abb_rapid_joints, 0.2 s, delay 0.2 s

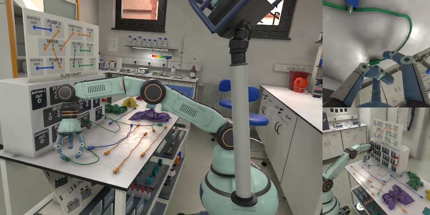R joints -20 48 44 14 85 -111, 560 280 20, -21 25 -95, -59 74 33, 39, tips 0 28 103, 23 13 147, -23 13 146. Torso joints 145. Base. Camera 10 928 455, 27 -93 -25, -95 -29 8
MoveAbsJ [-19.6,47.6,43.8,14.0,84.7,-111.2], vmax, fine, tool0;
g_MoveTo 38.8;
Set_thumb [0.0,28.5,102.6];
Set_index [23.4,13.0,146.7];
Set_middle [-23.4,13.2,146.2];
Set_torso [144.8];
Set_base [0.0,0.0,0.0];

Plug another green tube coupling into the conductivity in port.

MoveAbsJ [-19.8,47.0,37.7,13.9,91.1,-109.4], vmax, fine, tool0;
g_MoveTo 38.5;
Set_thumb [0.0,28.0,102.3];
Set_index [23.2,12.9,146.6];
Set_middle [-23.8,12.7,145.7];
Set_base [-0.1,0.0,0.0];
